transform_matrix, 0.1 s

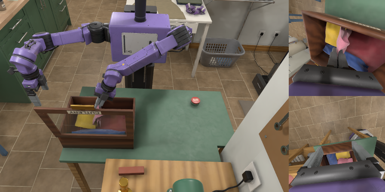R 493 -447 224, 0 0 -100, -100 -1 0, 92. L 470 -201 131, 19 -44 -88, -1 89 -45, 7. Base. Camera 1131 8 931, -68 2 -73, -1 100 4
right matrix: 0.010 -1.000 0.000 0.493 -1.000 -0.010 -0.002 -0.447 0.002 0.000 -1.000 0.224; gripper: 0.092
left matrix: -0.981 -0.013 0.193 0.470 -0.098 0.894 -0.438 -0.201 -0.166 -0.449 -0.878 0.131; gripper: 0.007
base: 0.000 0.000 0.000

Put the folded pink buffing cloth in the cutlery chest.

right matrix: 0.010 -1.000 0.000 0.493 -1.000 -0.010 -0.003 -0.447 0.003 0.000 -1.000 0.224
left matrix: -0.981 -0.012 0.194 0.469 -0.094 0.902 -0.421 -0.195 -0.170 -0.431 -0.886 0.126; gripper: 0.006
